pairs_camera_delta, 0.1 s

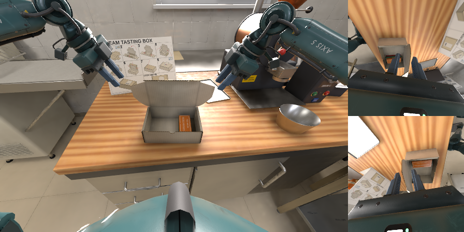R 168 -119 465, -37 53 77, -2 82 -57, 30. L -196 -128 447, 36 53 77, 12 -84 52, 32. Base. Head 2 42. Camera 439, 0 -74 -68

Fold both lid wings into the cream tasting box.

R: position x=+0 y=+0 z=+0 | L: position x=+11 y=-3 z=+15 rotation rx=-2.7 ry=-2.5 rz=-4.3 | base forward=+0 left=+0 turn_left=+0.0
